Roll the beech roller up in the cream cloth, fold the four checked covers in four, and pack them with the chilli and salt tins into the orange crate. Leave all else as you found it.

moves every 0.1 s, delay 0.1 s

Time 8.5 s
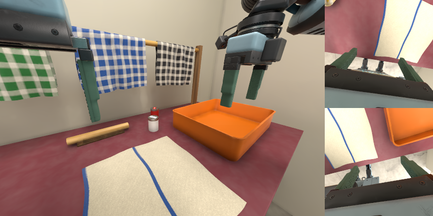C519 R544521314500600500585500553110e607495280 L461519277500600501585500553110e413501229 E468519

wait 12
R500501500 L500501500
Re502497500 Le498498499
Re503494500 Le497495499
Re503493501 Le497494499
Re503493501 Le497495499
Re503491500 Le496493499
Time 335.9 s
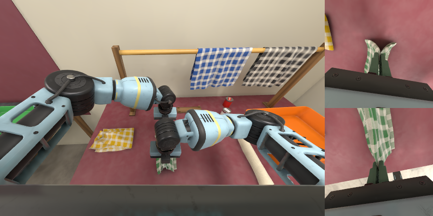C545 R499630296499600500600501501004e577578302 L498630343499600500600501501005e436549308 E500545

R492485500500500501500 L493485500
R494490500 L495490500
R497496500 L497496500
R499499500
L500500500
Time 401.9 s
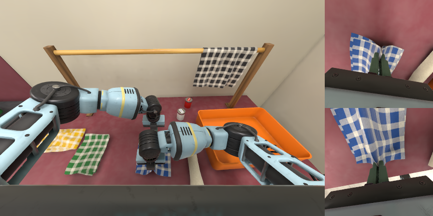C545 R486642294500600500600500501004e563590298 L485641339500600500600500501004e422556307 E500545

R500483500500500499500 L502483500
R501483500 L503483500501500499500
R503484500500500499500 L504484500
R505484500500500498500 L505483501500500499500
R507484500e503489505 L507483501
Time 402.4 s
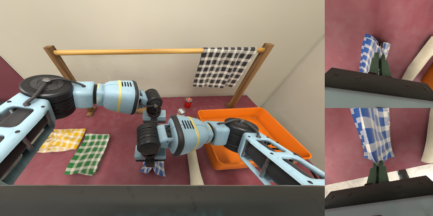C545 R487632294502600501600498501004e562586300 L487631339502600500600498501004e421551307 E500545

R509484500499500499500e506482507 L508484500500500499500
R510485500499500498500e507478508 L508485500
R508488499e505484506 L507488500500500499500
R505492500 L505492500
R503496500
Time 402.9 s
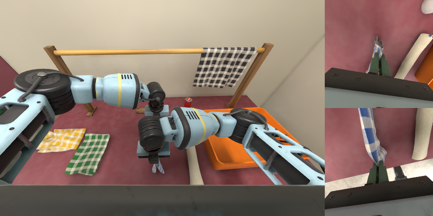C545 R491625294504600500600496501004e564578303 L491624339503600500600497501004e422547308 E500545

L501498501
hold
hold
hold
hold
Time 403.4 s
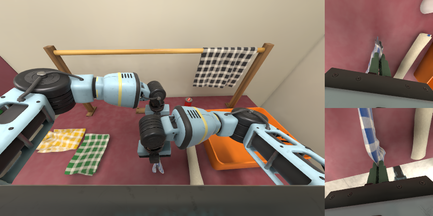C545 R491624294504600500600496501004e565578303 L491623339503600500600497501004e423547308 E500545

R508499500500500499500 L508499500500500499500
R517497500 L517498500500500498500
R526496500500500498500e522484502 L526497500500500498500
R532497500500500497500e526479503 L531496500500500498500
R533497500500500497500 L533496500500500497500
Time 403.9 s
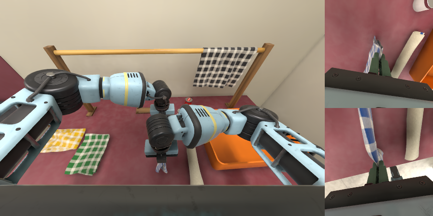C545 R501623294506600501600494501004e574573304 L501622339506600500600494501004e430548308 E500545

R532498499499500497500 L532499500500500497500e524502500
R530498500500500496500 L530498501501500496500
R529499500500500496500 L529499500501500496500
R531501500499500495500 L531501500500500495500
R532502501500500494500 L533501500500500494500
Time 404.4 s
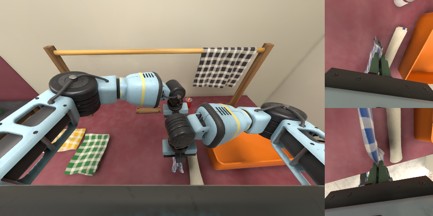C545 R516622294512599500599488501004e585571302 L516622339512599500599488500004e440549308 E500545

R531503500500500493500e519487495 L531502500500500494500
R527503500500500493500e515482498 L527504500501500494500
R518504500500500494500e506487500 L518504500501500494500
R509507500500500494500e497497503 L509507499500500493500
R499508501500500493500e484496508 L499508501500500492500
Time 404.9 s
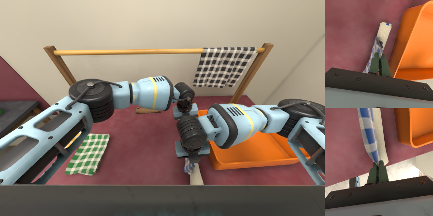C545 R530624294523597500597477501004e593565300 L529623339523597500597477500004e449554307 E500545

R491511500500500492500e474494511 L491512500500500493500
R487513500500500493500e471498511 L487512500500500493500
R487513500500500493500e471503508 L486512500500500493500
R487513499500500493500e470501508 L486513499499500493500
R486511500500500494500e469494508 L486510500500500493500
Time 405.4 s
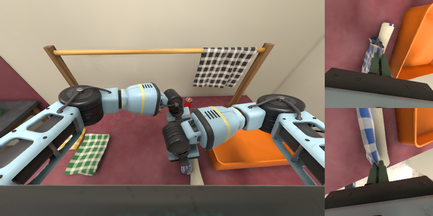C545 R525631294536593500593464501004e581565304 L524630339535593500593465500004e439560308 E500545

R485512500500500494500e470498506 L485513500500500494500
R485511500500500494500 L485512500500500494500
R485511500500500495500 L485511500500500494500
R485514500500500496500 L485513500499500496500
R484514500501500497500 L484514500500500497500
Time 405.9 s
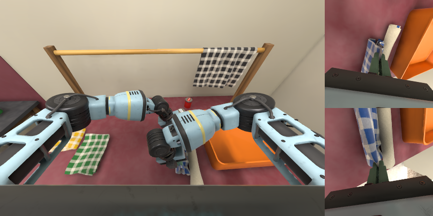C545 R516638294546589500589454501004e563567307 L516637339546589500589454500004e425567306 E500545

R484515500501500498500 L484515500500500497500
R484515500500500498500 L484516500
R484516500500500498500 L484516500500500498500
R484515500500500498500 L485515500500500498500
R485515500 L485515500500500498500
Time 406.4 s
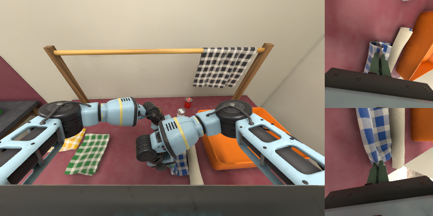C545 R508645294550587500587450500004e554572305 L508645339549587500587451500004e418571304 E500545

R486514500 L486514500
R486514499 L486514500
R487513500 L487513500
R487513500 L487513500
R487513500 L488512500
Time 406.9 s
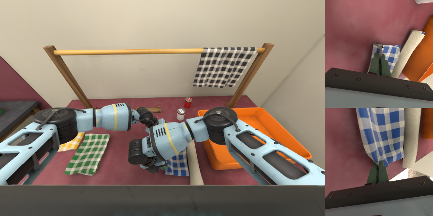C545 R501653294550586500586450500004e545577302 L500652339550586500586450500004e413576302 E500545

R488511500 L489512500
R491509499 L491509500
R495506500 L494506500
R497503500
hold
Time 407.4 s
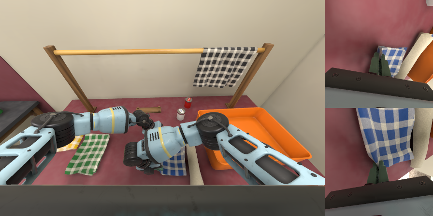C545 R496658294550587500587450500004e539581300 L495657339550586500586450500004e410579300 E500545

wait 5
L501500500
hold
hold
hold
hold
R500500500501500500520 L500500500500500500520
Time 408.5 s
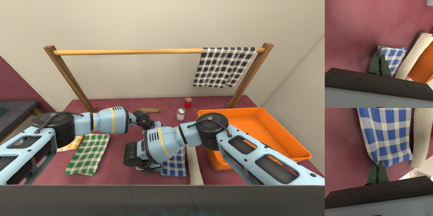C545 R496658294550587500587450500004e539581300 L496657339550586500586450500004e410579300 E500545

L499500500
R498500500 L498500500
R495499500500500501500e496496501 L495500500500500501500
R493499500499500503500 L493499500500500503500e499492503
R491499500500500505500 L491499500500500505500
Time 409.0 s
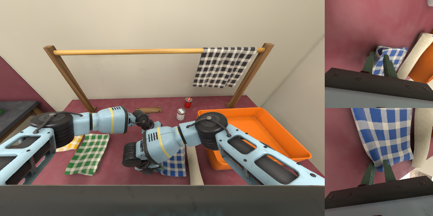C545 R494658294549587501587451500024e538580300 L494657339549587500587451500024e409579300 E500545

R489498500500500506500 L490498501500500506500
R488498500500500508500 L488499500500500508500
R487497500500500509500 L486496500500500509500
R487493500500500510500 L487493500500500510500
R488488499499499511500 L488489500500500512500
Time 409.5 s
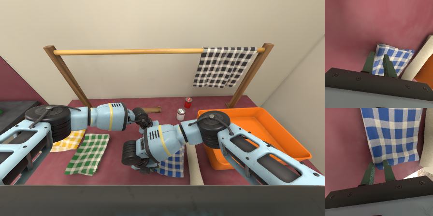C545 R487656294535594501594465500024e541579301 L487655339535594500594465500024e409571302 E500545

R492481499499500513500 L493482500500500513500
R497477500500500513503 L496477500500500513503
R502481501500496509500 L495481500500497510500
R506488500500492505505 L494487500500493505504
R509489501500489504500 L491489500500489504500
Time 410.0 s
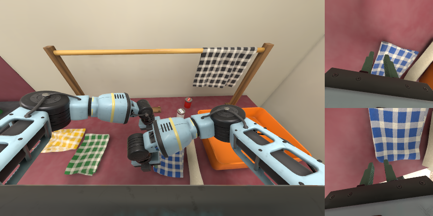C545 R486647294518598501598482504032e549575304 L484646339517598501598483504031e412562305 E500545

R512486504501486504504 L489486501501486504505
R514485505501485504500e522483505 L489484500501485505500
R515484505501485504505 L489483500501484505505
R515483506501485504500 L488483501501484505500
R514483507501485505504 L488484500501485505504
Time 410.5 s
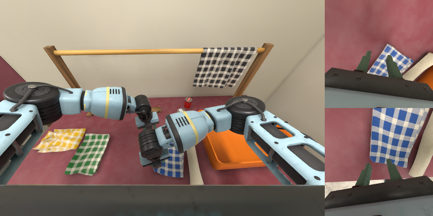C545 R493639296509599507595490530041e560568306 L478638339509599506595490530041e410555305 E500545

R515482508501484505500 L490482500501485504500
R516482508501484504500 L490481501501485504500e498482500
R517481509503486500500 L491480501503485501500
R517480511506487497500 L492480502506486497500
R517479514508487495500 L492479503508487496500
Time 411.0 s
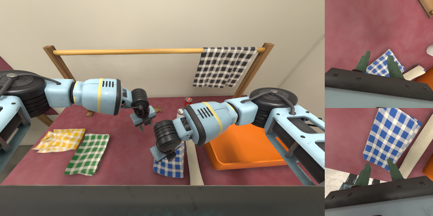C545 R501629300501599512583492555045e574560306 L473627339502599512583492555045e407547304 E500545

R518479516508487495503 L492479504508487496503
R519478518508487496500e515474497 L493478504508487496500
R520478520508486496500 L493478505508487495500
R520477522508486495500 L493478505508487495500
R519476523508487495500 L493477505508486496500
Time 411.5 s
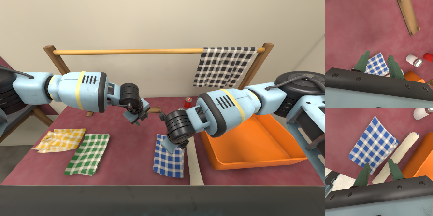C545 R513615311504596529563475573048e585545304 L469615342505595529564474572048e397539299 E500545

R519475525508487496500 L493476505507486496500
R520475526508487496500 L493475505507487496500
R520474528508487495500 L493475506508487496500e493487493
R520473529509487495503 L494474506508487496503
R521473530509487496500 L493474506508487496500
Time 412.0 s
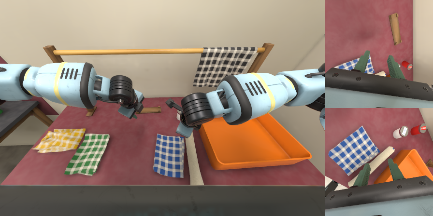C545 R522603324504590543544460581049e594537300 L465602344504590543544460581048e394535297 E500545

R520474530508487496500 L494475506507487496500
R516478525506490497500 L496480505506489496500
R511484517504493498500 L497486504505493498500
R505492509502496498500 L498493502502497499500
Re500495499
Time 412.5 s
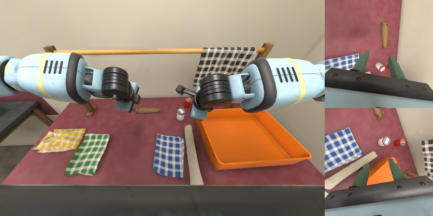C545 R531591336500585553526449582051e605532292 L463592347500585553526449582051e391530294 E500545

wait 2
L500500500
hold
B500499500
B500497500
B501493500
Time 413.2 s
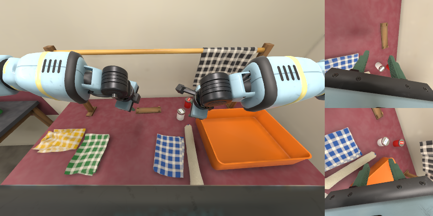C545 R531591337500585553525449582051e606531292 L463591347501585553526449582051e392530294 E500545

B501489500
B501485500
B501481500
R501500500 B501478501
B501475501
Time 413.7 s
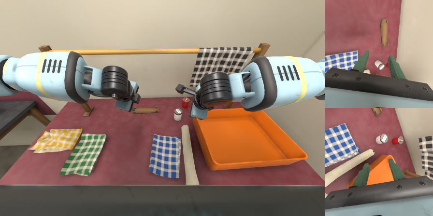C545 R531591337500585553525449582051e605531292 L463592347501585553526449582051e391530294 E500545

B501472500
B501469500
B502467500
B502465501
B502464501
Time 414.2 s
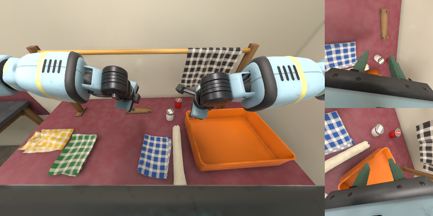C545 R531591337500585553525449582051e605531292 L463591347501585553526449582051e391530294 E500545

B502463500
B502462500
B502461501
B502461501
B502462500
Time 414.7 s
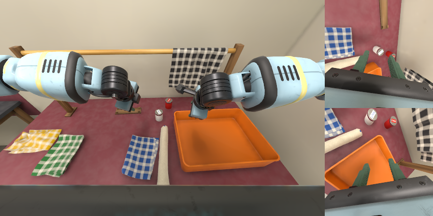C545 R531591337500585553525449582051e605531292 L463592347500585553526449582051e391530294 E500545

B502463500
L499500500 B501464500
B501465501
B502467501
B502469500
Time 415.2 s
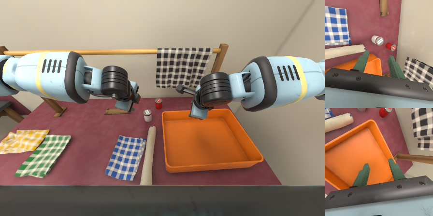C545 R531591337500585553525449582051e605531292 L463592347500585553526449582051e391530294 E500545

B501472500
B501474500
B501478501
B501481500
B501484500
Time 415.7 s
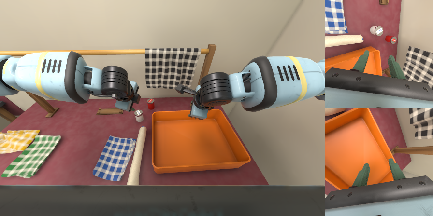C545 R531591337500585553525449582051e605531292 L463591347500585553526449582051e391530294 E500545

B501488500
B501492500
hold
hold
hold
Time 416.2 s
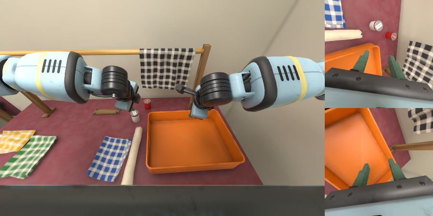C545 R531591337500585553525449582051e605531292 L462591347500585553526449582051e391530294 E500545

hold
hold
hold
R501493508502499499500 L502490506500499499500
R501485516504498499500 L503480513501498499500
